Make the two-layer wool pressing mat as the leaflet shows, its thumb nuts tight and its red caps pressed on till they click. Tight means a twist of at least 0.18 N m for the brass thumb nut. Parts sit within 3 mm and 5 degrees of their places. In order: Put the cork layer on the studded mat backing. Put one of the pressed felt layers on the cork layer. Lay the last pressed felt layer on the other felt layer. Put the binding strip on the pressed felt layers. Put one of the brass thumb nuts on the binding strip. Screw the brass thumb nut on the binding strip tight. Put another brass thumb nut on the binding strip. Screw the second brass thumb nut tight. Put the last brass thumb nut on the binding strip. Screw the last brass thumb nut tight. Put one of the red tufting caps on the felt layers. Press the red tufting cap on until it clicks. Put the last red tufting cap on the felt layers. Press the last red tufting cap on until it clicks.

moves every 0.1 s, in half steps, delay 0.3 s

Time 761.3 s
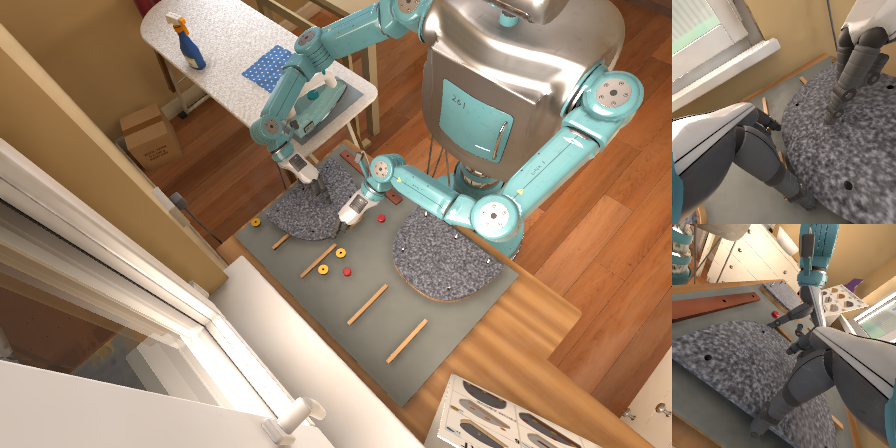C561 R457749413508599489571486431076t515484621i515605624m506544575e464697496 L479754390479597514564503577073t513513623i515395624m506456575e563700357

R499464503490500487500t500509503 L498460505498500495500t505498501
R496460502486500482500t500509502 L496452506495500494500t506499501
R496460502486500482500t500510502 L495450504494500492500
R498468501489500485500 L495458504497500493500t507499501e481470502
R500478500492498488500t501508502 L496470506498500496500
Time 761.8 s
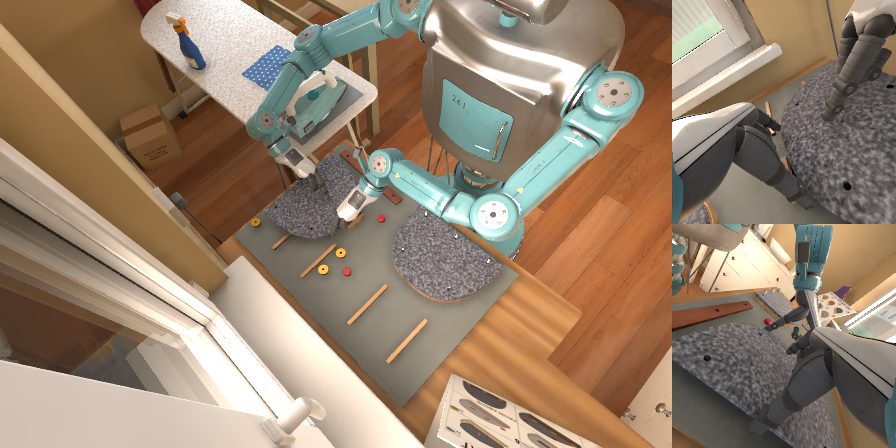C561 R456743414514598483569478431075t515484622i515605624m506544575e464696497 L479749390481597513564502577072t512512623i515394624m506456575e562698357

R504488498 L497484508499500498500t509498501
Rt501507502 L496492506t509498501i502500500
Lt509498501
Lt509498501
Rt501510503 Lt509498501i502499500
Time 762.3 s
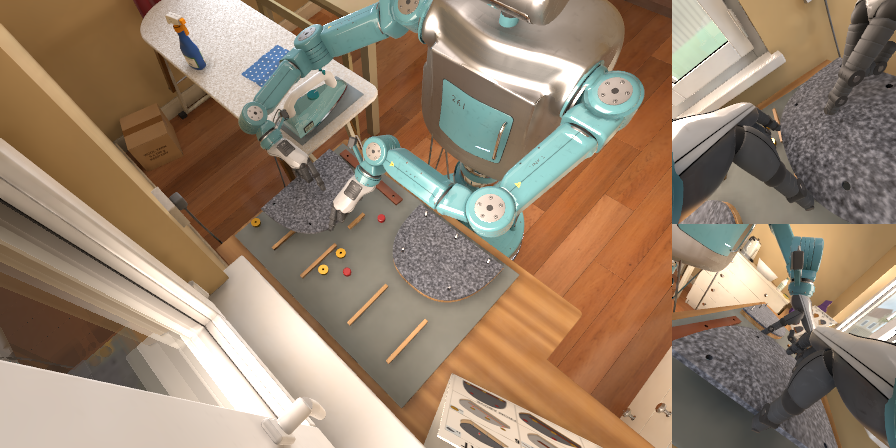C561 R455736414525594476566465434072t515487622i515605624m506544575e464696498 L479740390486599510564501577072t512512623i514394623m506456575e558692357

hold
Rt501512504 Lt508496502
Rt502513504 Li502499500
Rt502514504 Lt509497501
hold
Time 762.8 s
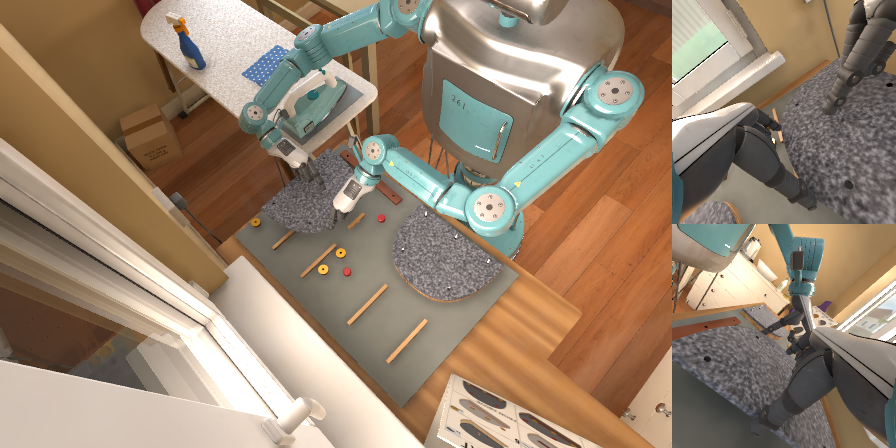C561 R456736414525594476567465434075t514484622i515605624m506544575e464696498 L479740390487599510564501577073t515513623i515395624m506456575e558692357

Rt503514504
Rt503515504
hold
Rt503515504 Li501501500
Rt503515504
Rt503516504
Li501501501
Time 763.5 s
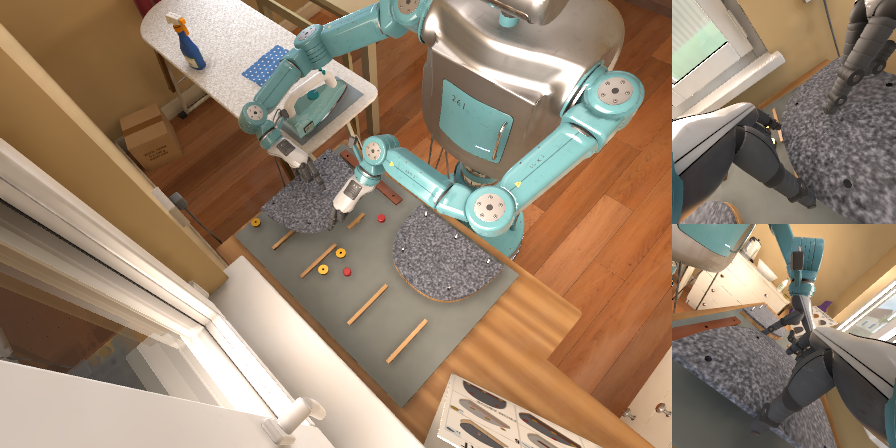C561 R456736414525594476567465434074t515486622i515605624m506544575e464696498 L479740390487599510564501577072t515512623i516393623m506456575e558692357

Lt510497501
R505498496t502516504
Li501502501
Rt502515504
Rt502514504
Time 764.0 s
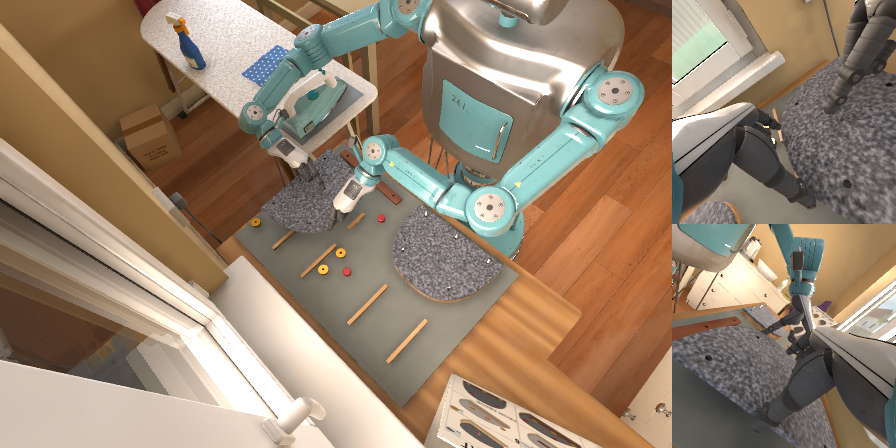C561 R455736414524594476567465434073t515487623i515605624m506544575e464696498 L479740390487599510564501577072t514512623i516394623m506456575e558692357

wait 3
L496496506
Lt509497501
Rt503515504
Lt508496501
hold
Rt502515504 Lt508496501
Li501502501
Lt507496500
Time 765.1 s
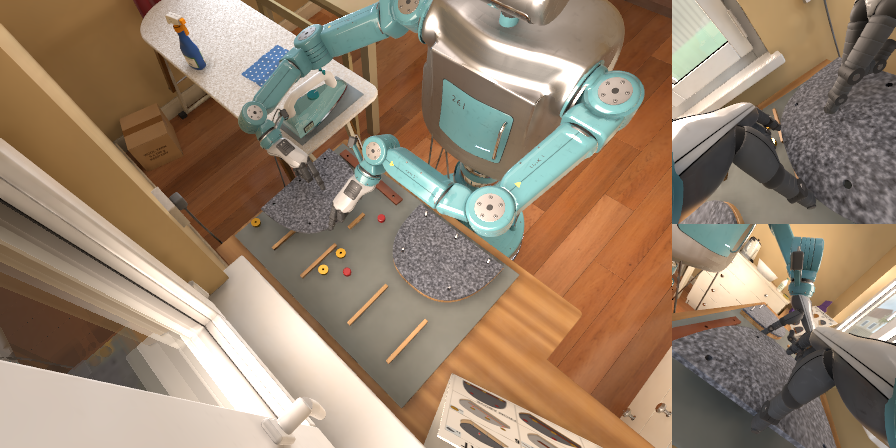C561 R455735414524594476567465434072t516487623i515605624m506544575e464696498 L479740390487599510564501577072t514512623i515394624m506456575e558692357

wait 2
Lt506497501
Li502503501
Lt505497501
Lt507497501
Rt501514504 Lt507498500i502504502
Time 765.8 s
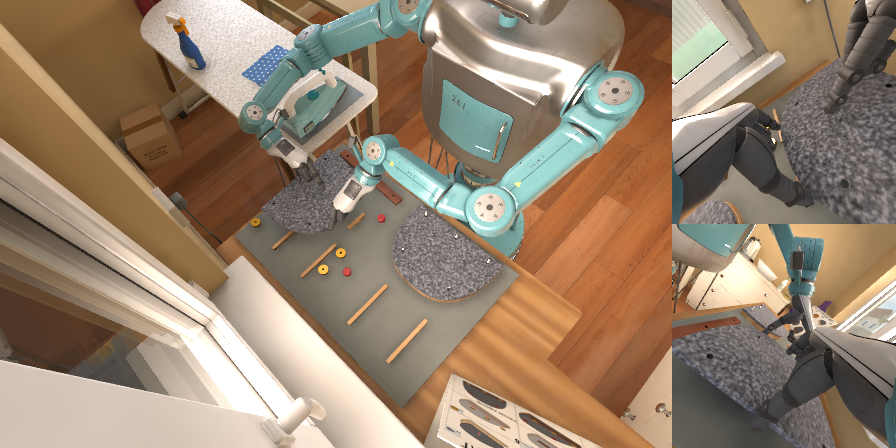C561 R455735414525594476567465434072t516488623i515605624m506544575e464696498 L479740390487599510564501577071t512511622i515393623m506456575e558692357

Lt508499500
Rt500514503 Lt509499500
Rt500513503 Li503506502
hold
hold
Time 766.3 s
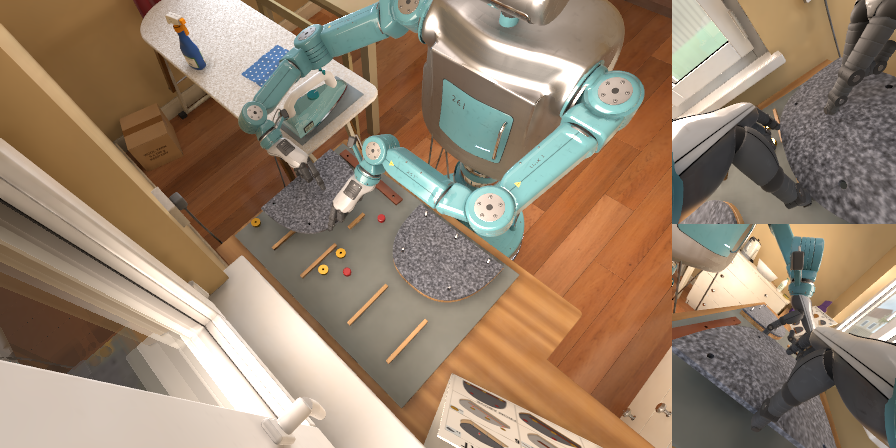C561 R455735414525594476567465434071t516489623i515605624m506544575e464696498 L479740390487599510564501577070t511509622i515393623m506456575e558692357

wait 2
Li502505502
hold
Li502506502
hold
Li502507502
Li502507502
Li502508503
Li502509503
Li502511503
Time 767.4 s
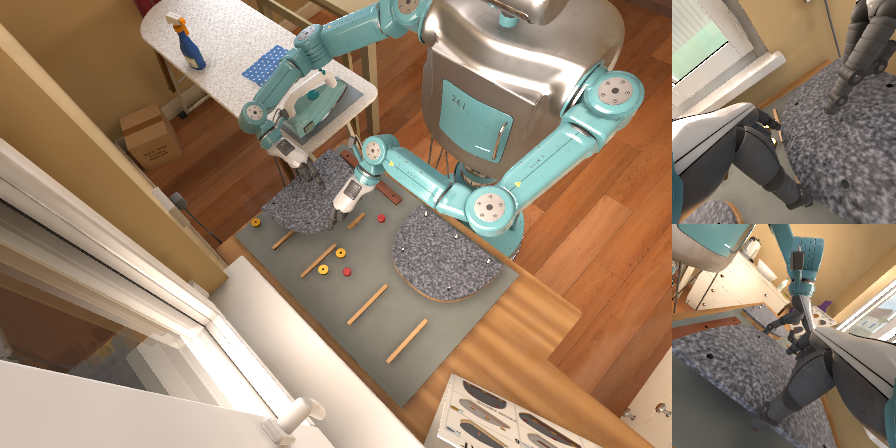C561 R455735414525594476567465434072t515488623i515605624m506544575e464696498 L479740390487599510564501577070t512510622i515395623m506456575e558692357

Li502511503
hold
Li502511503
hold
Li502512503
Rt500514503
Rt500513503
Li503512503
Rt500512503
Rt500511503
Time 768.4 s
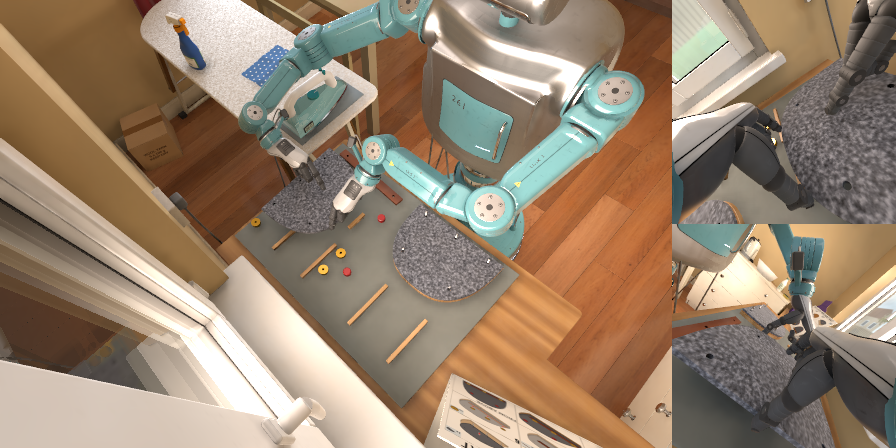C561 R455735414525594476566465434072t515487623i515605624m506544575e464696498 L479740390487599510564501577069t513512621i515398625m506456575e558692357

Rt500510502
hold
Rt500511502
Rt500511503
hold
Rt500509502
hold
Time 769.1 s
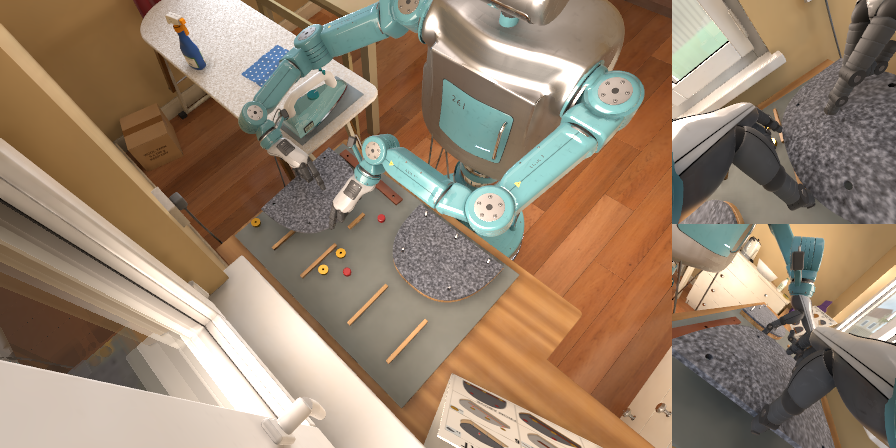C561 R455735414525594476566465434073t515486622i515605624m506544575e464696498 L479740390487599510564501577069t514512622i516399625m506456575e558692357

hold
Rt500509502
Li502510502
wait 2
Rt500508501
Rt499507501
R506498495 L498498505501502502500
R516498493497500497500t499506501 L502496499501506502500
R528496490498502496500t499506501e501498508 L507494490501512502500
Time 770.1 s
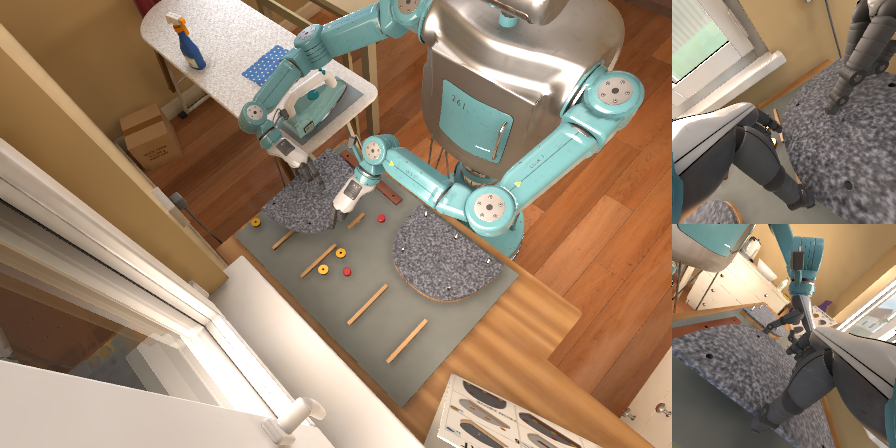C561 R455736414525594476566466434072t515487622i515605624m506544575e464696498 L479740390487599510564501577069t514512621i515400625m506456575e558692357

R545492484499502494500e501498513 L516492477501518502500
R559488480499502492500 L524490470503524501500
R569490478499502492500 L529490463502530499500
R573490476499502492500 L528490461500532500500
R576492474499502492500 L529494463501532502500
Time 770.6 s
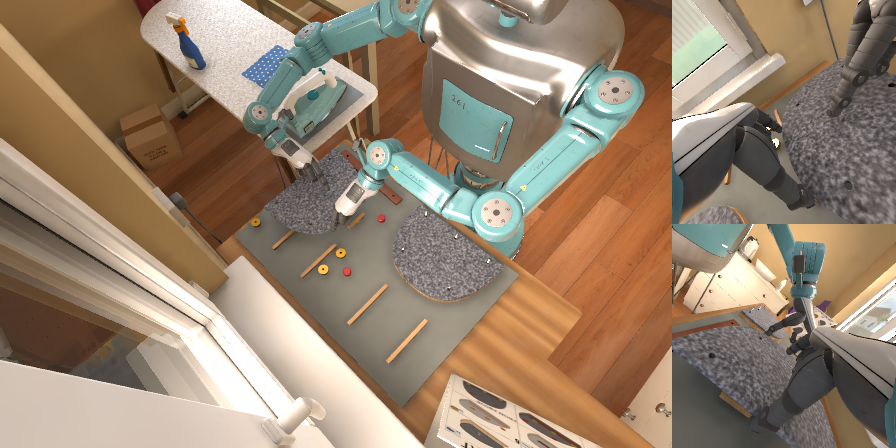C561 R460735413526594475565465433073t515486622i515605624m506544575e464695499 L482740386487599510569502572069t514512622i515400625m506456575e562692352

R575494473497502493500 L529496463503532501500e554482454
R575496473497502493500 L527496464503532501500
R575496473494502492500 L528496465502532499500
R575496471494502492500t496507501 L526498466502532499500
R574496469493502494500e505514487 L527498468502532499500
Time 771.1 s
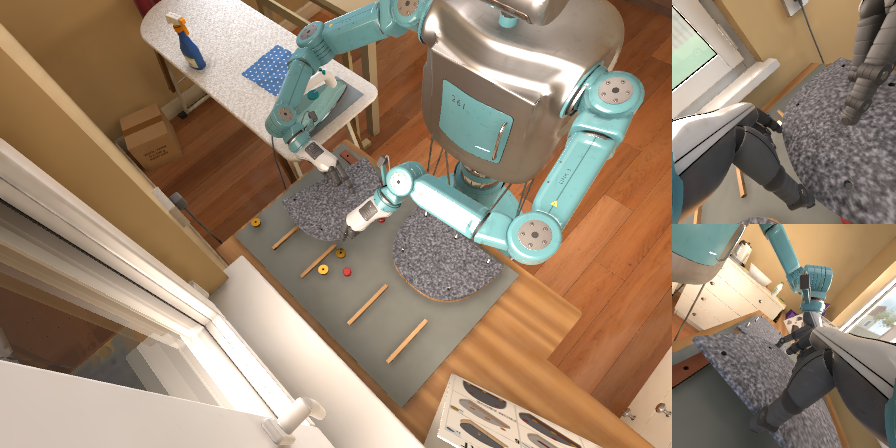C561 R478733408530592475561461431074t517486622i515605624m506544575e465697502 L490738375490599514586501551069t514512622i515400625m506456575e576689338

R576494468493500494500t495507501e503514483 L527500468502532499500
R576494468490500493500t494507501e504516480 L526498471501532502500
R573494467491502495500t493507501e507520477 L525498473501532502500i503510502
R572494465489502496500t492507501e508522474 L525498473502532499500
R574494465488502497500 L528500474502532499500
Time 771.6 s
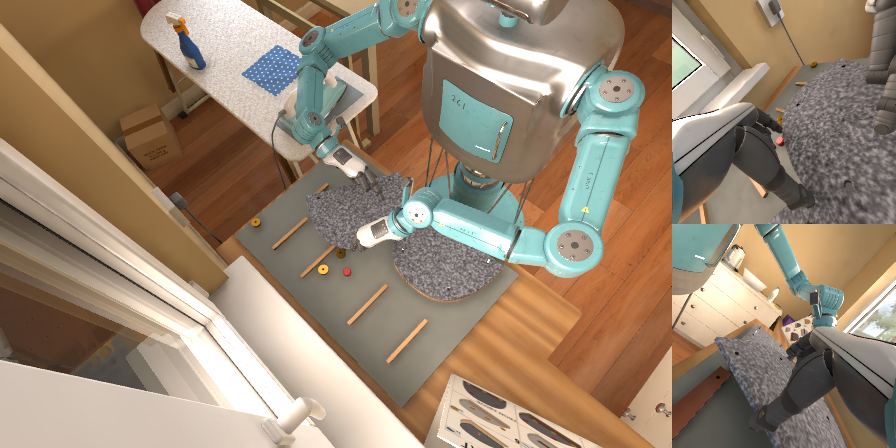C561 R497733401534590472558456431073t518487622i515605624m506544575e467700500 L497738364496599516597500526068t514512622i515400625m506456575e589684330

R574496465488502499500t491507501 L526500475502532499500
R573494463489500500500 L527498477502532499500
R571494462487500501500t490507501 L526498480503532501500
R571494462486502502500 L526500480503532501500
R571494462486502504500t489507501 L528502483502532499500
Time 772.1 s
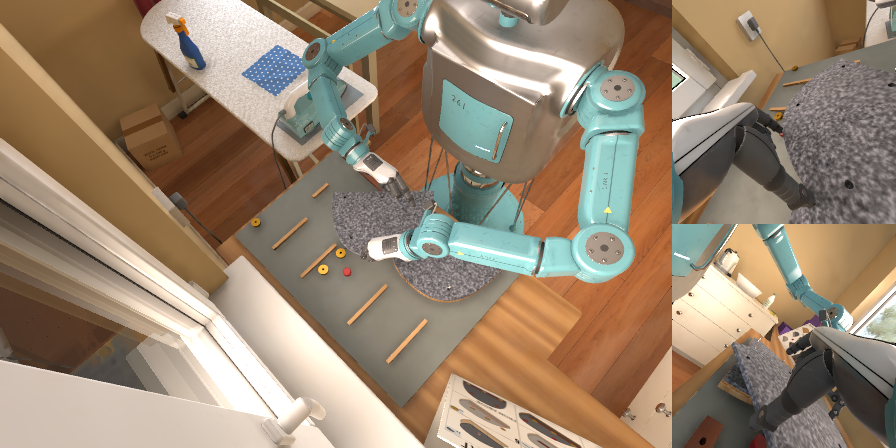C561 R516732393536586465555450433072t518487622i515605624m506544575e469706494 L504738355500599516600500498068t515512622i516401625m506456575e598681326

R572494459486500504500 L528500485500532500500i502509502
R571496457487500506500t489507500 L528500485500532500500
R569498458486500508500t488507500 L528500485502532499500
R568496456487502510500 L529500487502530499500e506500499
R565496455487502510500t488506500 L530502489501530497500
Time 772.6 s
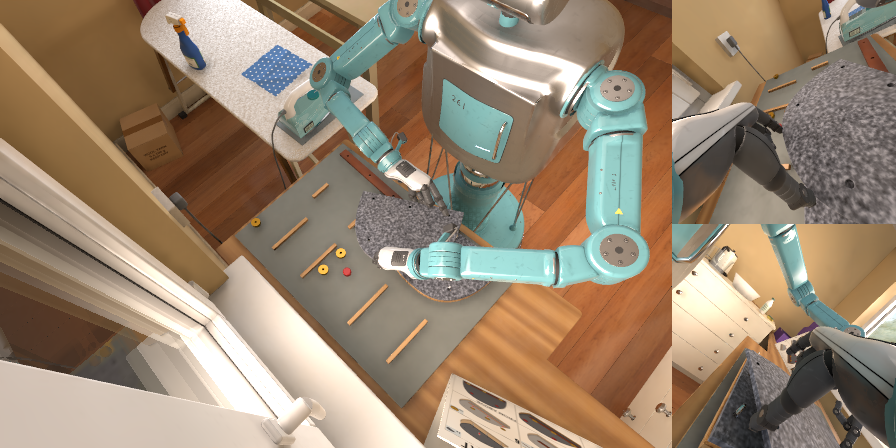C561 R535731384535583457554445437073t518487622i515605624m506544575e474713482 L511738348504599516596501472068t515512622i515401625m506456575e602681325

R565498455488500512500t487506500 L530502489501530497500
R561502455491500513500 L529502491501530497500
R555502458491502513500t487505500 L527504492502528499500i503509502
R539504465492504510500 L519508498502524499500
R522506475494504507500t486504499 L511510504501518497500
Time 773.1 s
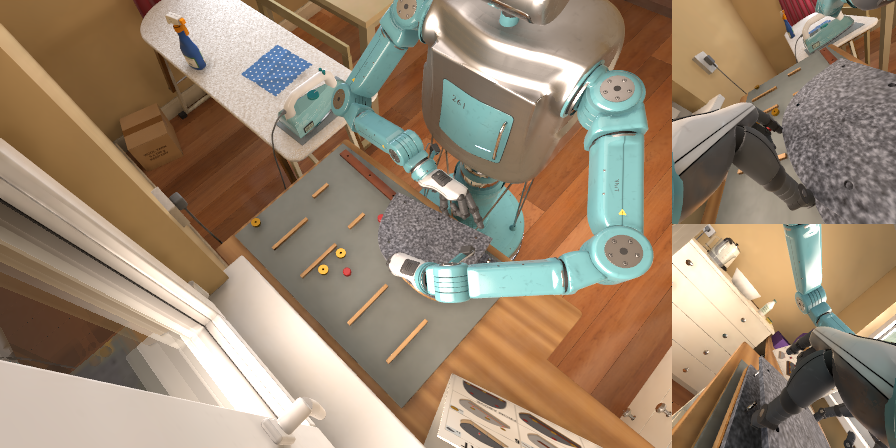C561 R553731373528582450557444440069t517490623i515605624m506544575e488725469 L518738343508599514585501447068t514512622i515401625m506456575e603682325

R506508484495504504500 L501510508501512497500
R495508489t487502498 L499508507501508497500
R492506493497500503500 L501506506
Rt488502499 Li502509502
Rt486501498
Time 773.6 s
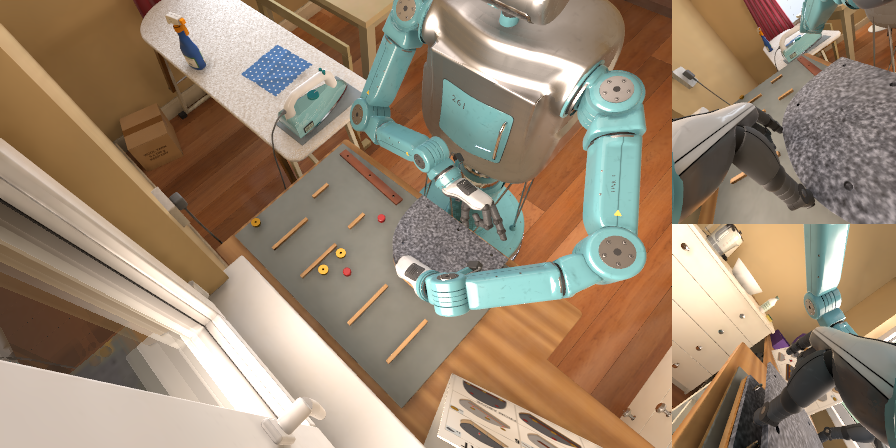C561 R563732366522581446558445440066t516493623i515605624m506544575e500730462 L521739341510599513574501433068t514512622i516401625m506456575e601683326

L505502506
Rt487501499
hold
Rt489502499
Rt491502499
Rt491501499 Li502509502
Rt492501499
hold
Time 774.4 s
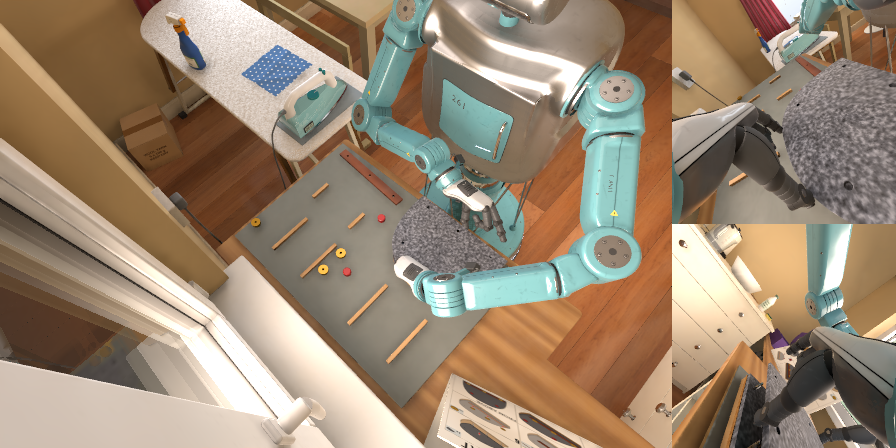C561 R563733366521581446557445440067t515493624i515605624m506544575e500730462 L520739341511599512573500432068t514512622i516401626m506456575e600683327

Rt492501499
Rt492501499
Rt493500499
hold
hold
Rt492501500
hold
hold
Li501507501
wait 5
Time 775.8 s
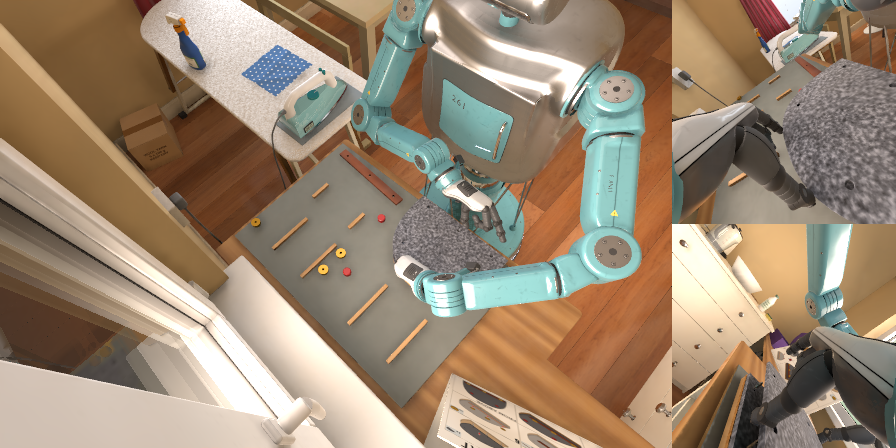C561 R563733366521581445558445440068t519492623i515605624m506544575e500730462 L521740341511599512573500432067t515512622i515403626m506456575e600683327

Li501507502
hold
Li502508502
Li502507501
Li502505501
Rt491501499
Li502504501
Li502504501
hold
Rt491502500 Li502504501
Li502503501
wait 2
Li501503500
hold
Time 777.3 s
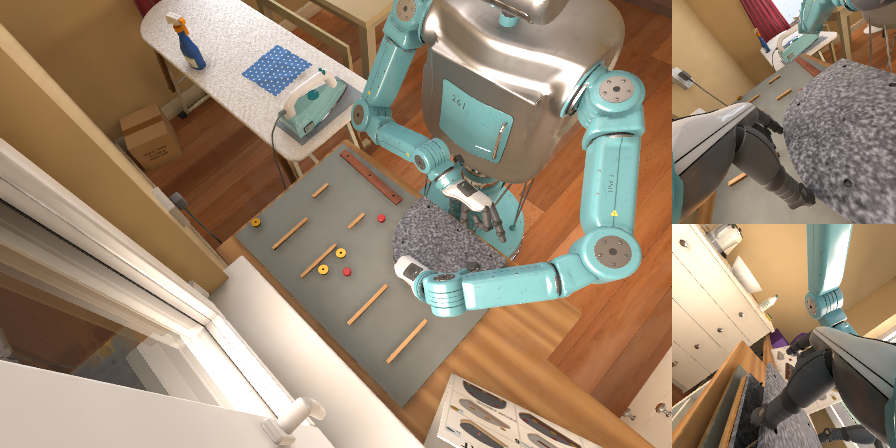C561 R563733366521581445558445440068t519492623i515605624m506544575e500730462 L521740341511599512573500432066t515510622i516402626m506456575e600683327

Li501502500
Rt490501500 Li502503501
Li502504501
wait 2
Rt490502499 Li501505502
Li501506502
hold
Li502505501
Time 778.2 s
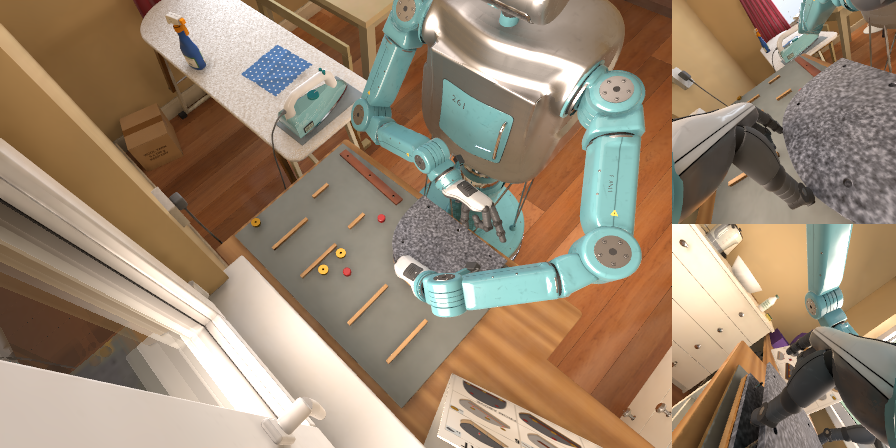C561 R563733366521581445558445440068t519491623i515605624m506544575e500730462 L521740341511599512573500432066t515510622i516402625m506456575e600683327

Rt491502500 Li502504501
Li502503500
hold
Li502503501
Li502504501
hold
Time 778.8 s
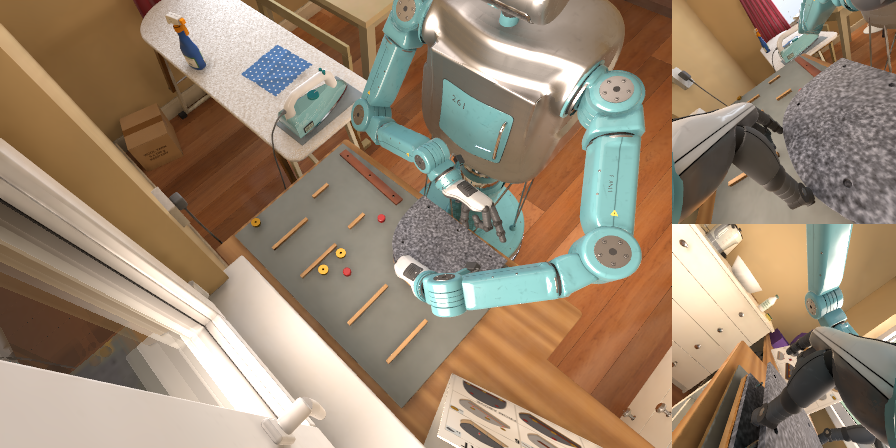C561 R563733366521581445558445440068t518492623i515605624m506544575e500730462 L521740341511599512573500432066t515510622i515402626m506456575e600683327

hold
Rt491501499
Li501505501
hold
hold
Li502506502
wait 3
Li502505501
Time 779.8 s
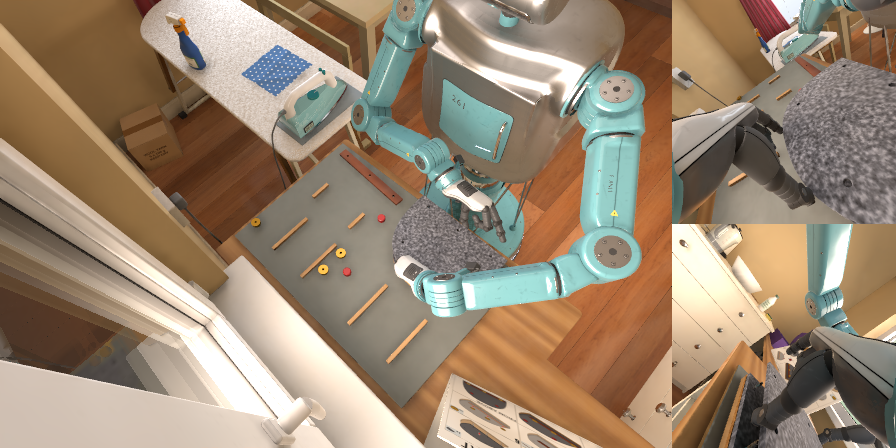C561 R563733366521581445558445440068t519492622i515605624m506544575e500730462 L521740341511599512573500432066t515510622i515402626m506456575e600683327

Li502504501
hold
Li502503501
Li501503500
hold
Li501503500
hold
R494502496500498504500 L506504504501498502500i502505502
R495508498500496504500 L507506501502496504500i502506502
R495510498498494505500 L509508500502496504500i502505501
R495510498498492505500 L509508500503496501500
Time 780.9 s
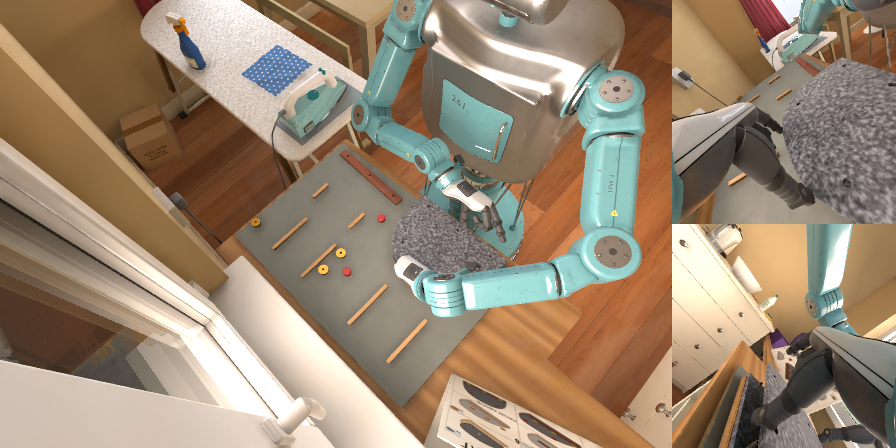C561 R563733366521581445558445440068t518492622i515605624m506544575e500730462 L521740341511599512573500432066t515510622i515402625m506456575e600683327

R495506498t490502500 L507506501503496501500
R494504496500498504500
Li502506502
hold
hold
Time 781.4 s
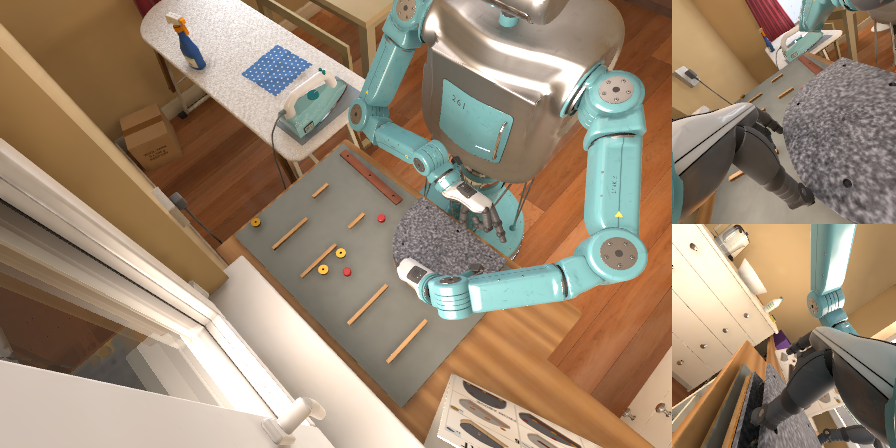C561 R563735366521582447561446442068t519492622i515605624m506544575e498729462 L522741340508599514576503435066t515510622i516402625m506456575e603684326

R496498495
Li502505501
Li501504501
R494500496
Li501503501
Li501503500
hold
Rt489502499 Li502502500
hold
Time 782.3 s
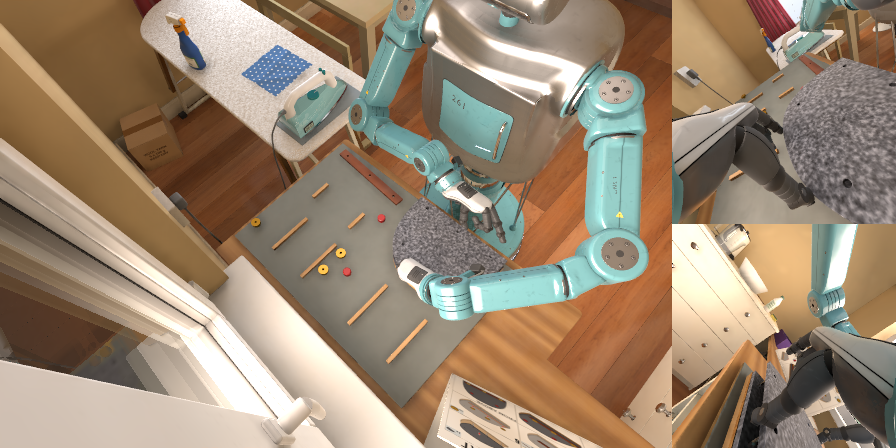C561 R563735366520582447561447441067t519492623i515605624m506544575e498729462 L522741340508599514576503435066t514510622i515402626m506456575e603685326

Li502504501
Rt490501500
Li501506502
hold
hold
Li502505501
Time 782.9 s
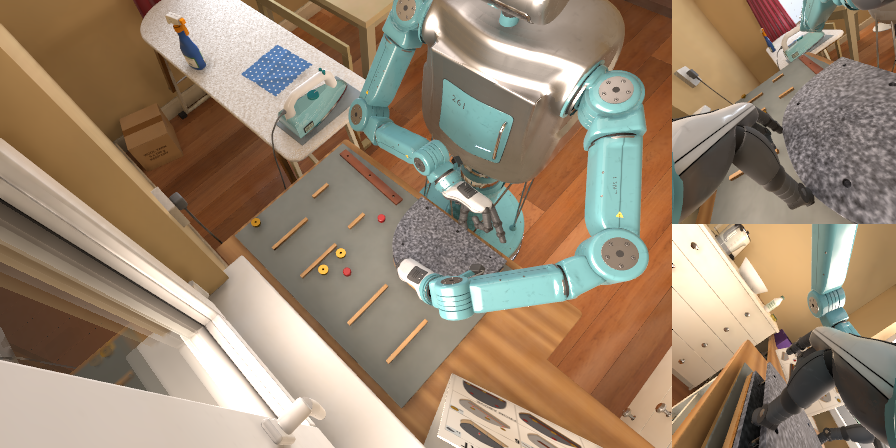C561 R563735367520582447561447441068t518492623i515605624m506544575e498729462 L522741340508599514576503435066t514510622i515402625m506456575e603685326

Li502504501
hold
Li502503501
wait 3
Li502503500
Li502502500
hold
Li502503501
Li502504502
Li502505502
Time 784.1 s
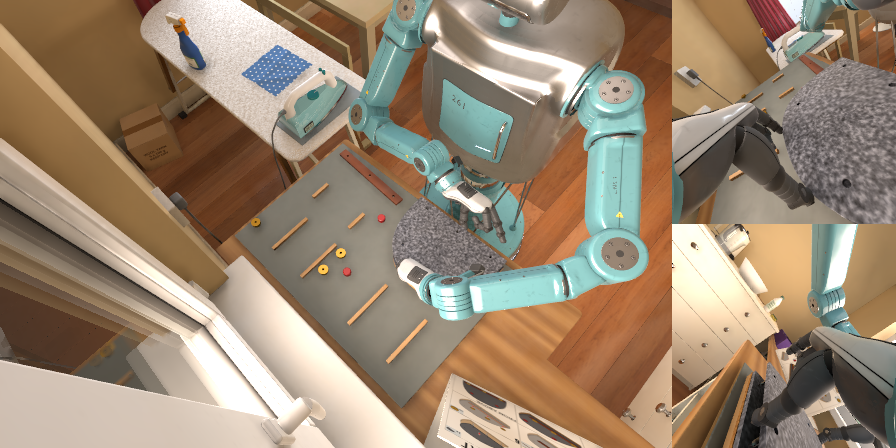C561 R563735367520582447561447441068t518492623i515605624m506544575e498729462 L522741340508599514576503435066t514510622i515402625m506456575e603685326

Li502505501
Li502504501
Li502503500
Rt491502499
Li502503501
Li502504501
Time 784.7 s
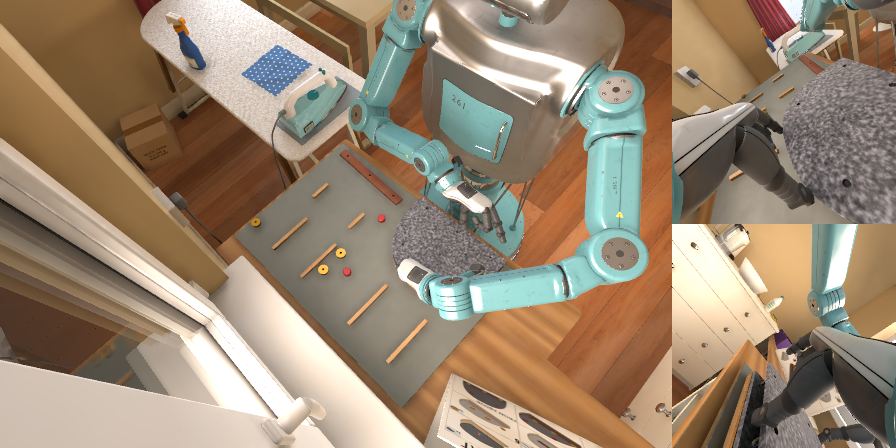C561 R563735367520582447561447441068t518492623i515605624m506544575e498729462 L522741340508599514576503435066t514510622i515402626m506456575e603685326

hold
hold
Rt491501500 Li502504501
Li502505502
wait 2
Li502505501
Li501504500
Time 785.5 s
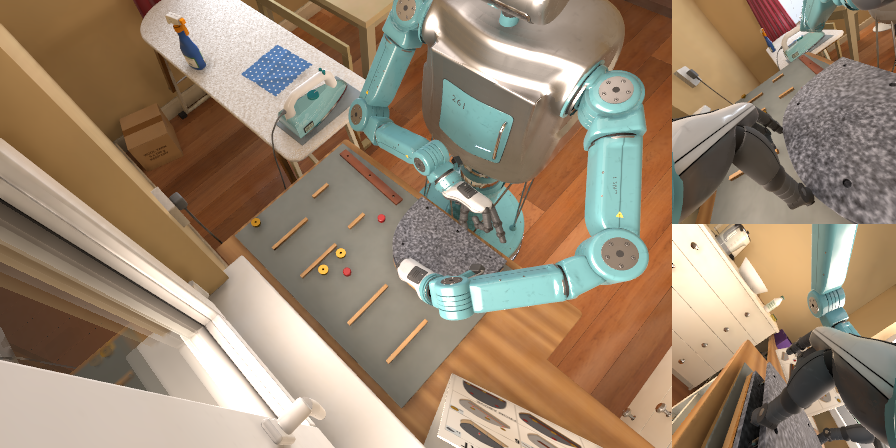C561 R563735366520582447561447441068t519492623i515605624m506544575e498729462 L522741340508599514576503435066t514510622i516402626m506456575e603685326

Li501503500
Li501502500
Li502503501
Li502505501
hold
Rt490502499
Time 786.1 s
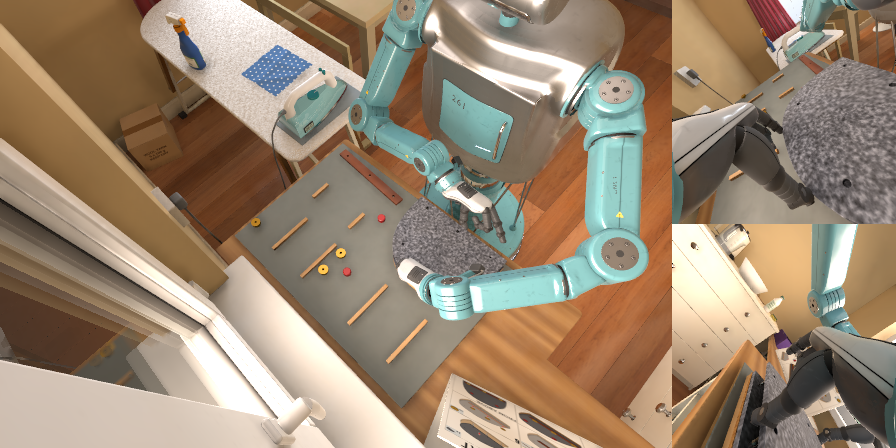C561 R563735366520582447561447441068t519492623i515605624m506544575e498729462 L522741340508599514576503435066t514510622i516402625m506456575e603685326

Li501506502
Li501507502
Li501506502
Li502505501
hold
Li502504501
hold
Li502504501
Li502504501
Li502503501
hold
Li502503500
Li502503500
Li502502500
Li502503501
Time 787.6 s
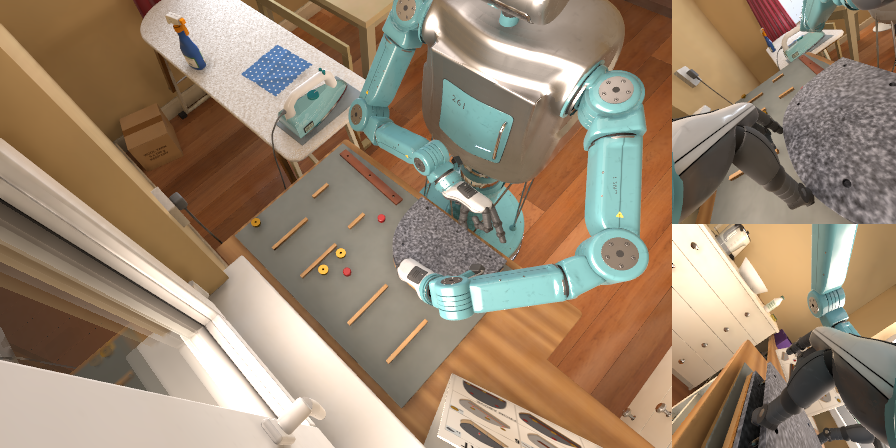C561 R563735366520582447561447441067t518492622i515605624m506544575e498729462 L522741340508599514576503435066t514510622i516402626m506456575e603685326

Li502505502
hold
hold
Li501504501
hold
Li501503500
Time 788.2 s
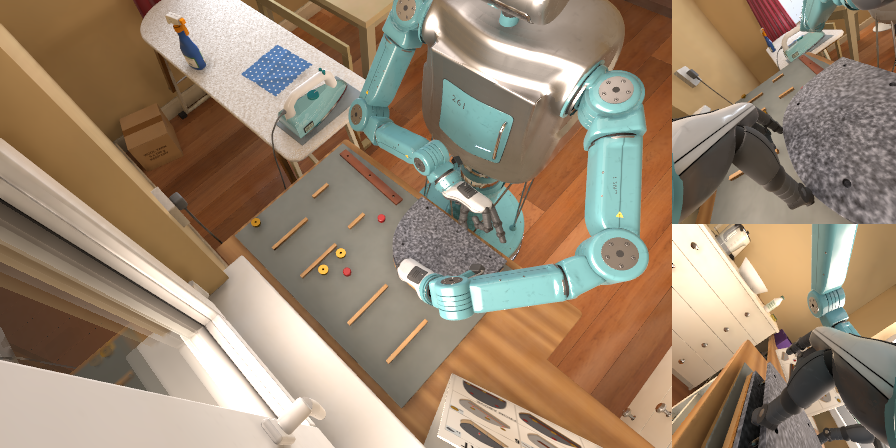C561 R563735366520582447561447441067t518492622i515605624m506544575e498729462 L522741340508599514576503435066t514510622i516402626m506456575e603685326

R496500495 L506500504
R497500497497496503500 L506500504500500500500i502502500
R497502497 L506502504i502503501
L505502502500498500500i502504502
L505502502i502505502
R496500495 Li502505501
Li502504501
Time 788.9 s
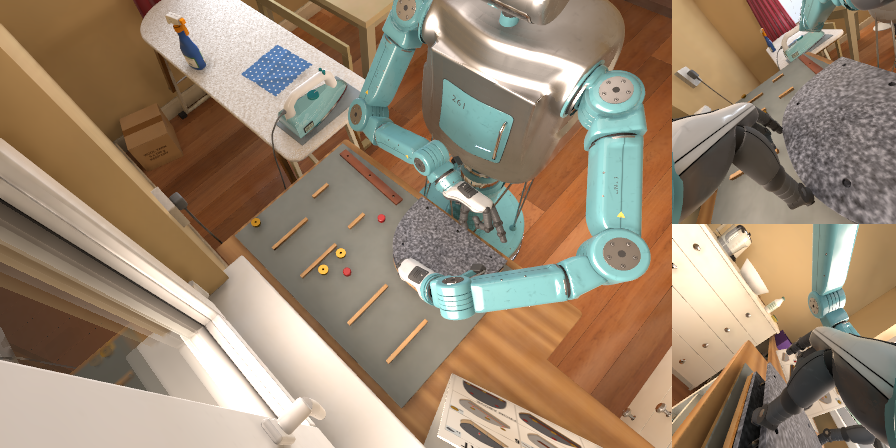C561 R564736367521582447562447442067t518492622i515605624m506544575e498729461 L522741340507599513576503435066t514510622i515401625m506456575e604684326

Li502503500
hold
Li502503501
Li502504501
Li501504501
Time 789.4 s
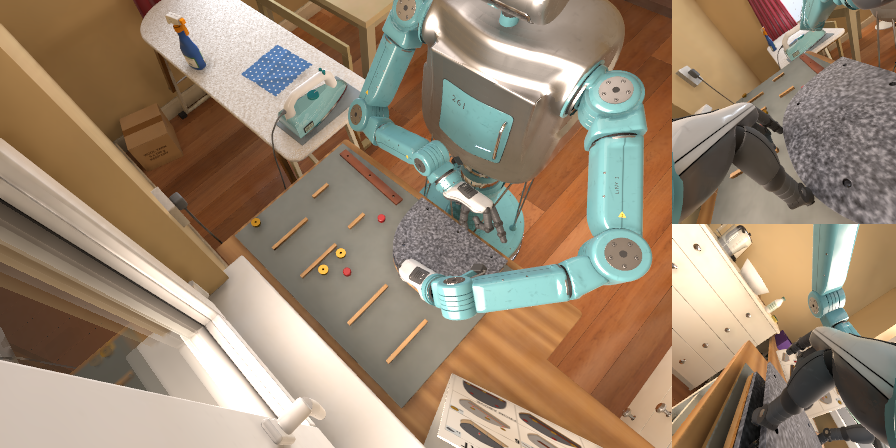C561 R564736367521582447562447442067t518492622i515605624m506544575e498729461 L522741340507599513576503436066t514510622i516402626m506456575e605684326

hold
Li501504501
hold
Li502505501
hold
hold
Li502506502
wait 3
Li502505501
Li502504501
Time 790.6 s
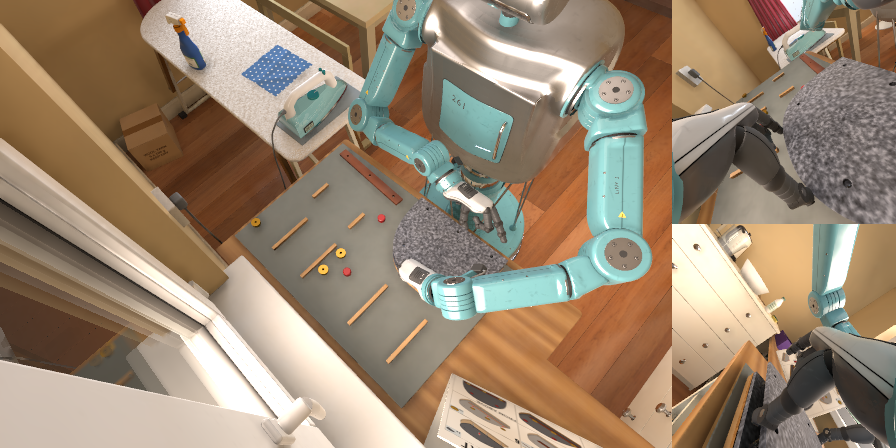C561 R564736367521582447562447442067t518492622i515605624m506544575e498729461 L522741340507599513577503436065t514510622i516403626m506456575e605684326

Li502503500
hold
Li501502500
Li501503501
Li501505502
hold
Li502504501
hold
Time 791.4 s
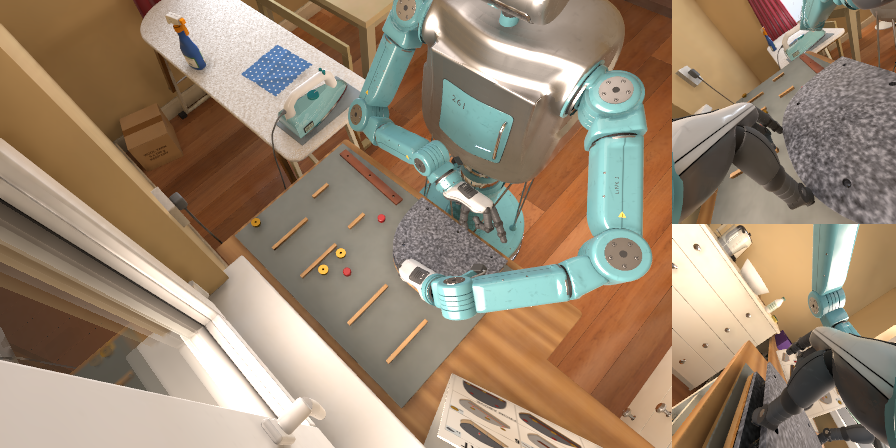C561 R564736367521582447562447442067t518492622i515605624m506544575e498729461 L522741340507599513576503436066t514510622i515402626m506456575e605684326

Li502502500
hold
hold
hold
hold
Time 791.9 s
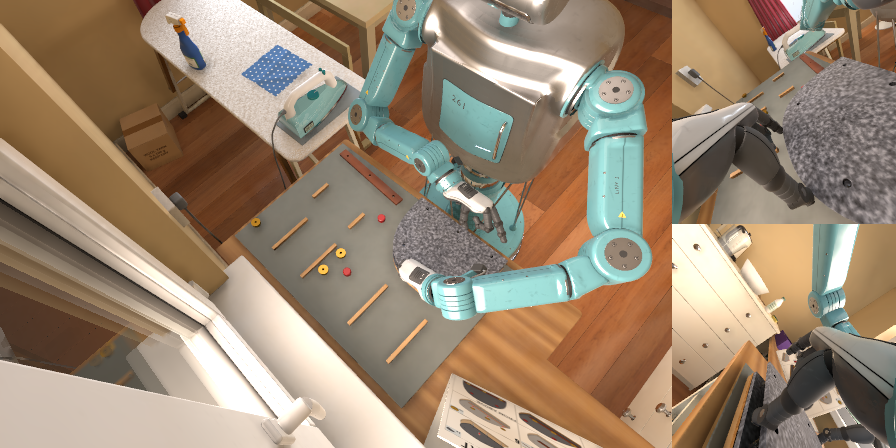C561 R564736367521582447562447442067t518492622i515605624m506544575e498729461 L522741340507599513576503436066t514510622i516402626m506456575e605684326

Li502504501
Li501504501
Li501505501
hold
Li502505501
Li502506502
hold
Li502506501
Li502505501
hold
hold
hold
Li502504501
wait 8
Li501503501
hold
hold
hold
Li502503500
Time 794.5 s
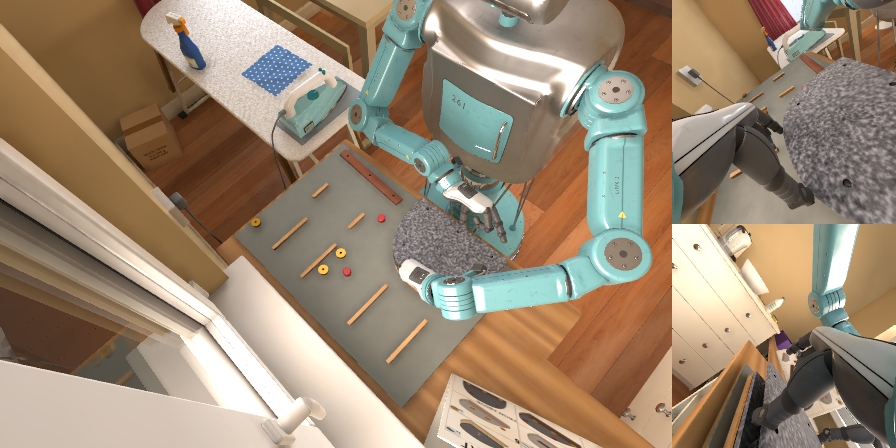C561 R564736367521582447562447442067t518492622i515605624m506544575e498729461 L522741340507599513576503436066t514510622i515402626m506456575e605684326

Li502502500
hold
Li502503501
Li502504501
hold
hold
Li501505501
hold
Li501506502
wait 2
Li502505501
Li502504501
